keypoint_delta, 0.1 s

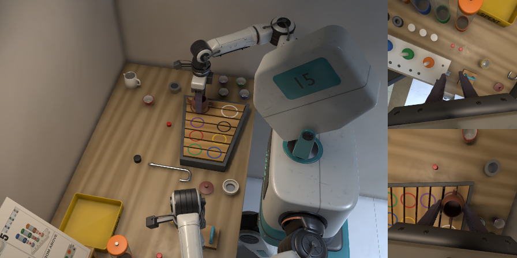R 20 1086 1009, 0 100 0, 20 0 98, 67. L -23 1022 401, 0 100 0, -34 0 94, 41. Base. Camera 1159, 0 78 63, 100 1 0

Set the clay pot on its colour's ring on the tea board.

R500501500497500485503500515 L500500500 B500500500
